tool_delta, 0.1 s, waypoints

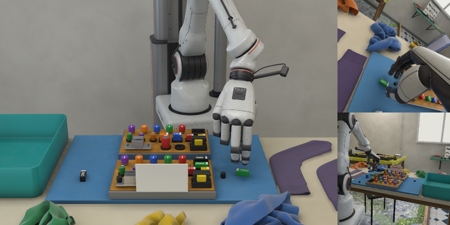R 192 606 1215, -1 100 2, -25 2 -97, 35, tips 21 38 176, 34 94 178, 9 95 178, -14 58 91, -31 56 81. Base. Camera 684, 0 37 93, 100 1 0

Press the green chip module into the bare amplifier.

R507504512498501501499t500500499i500500500m500500500r500500502l501500501 B500500500
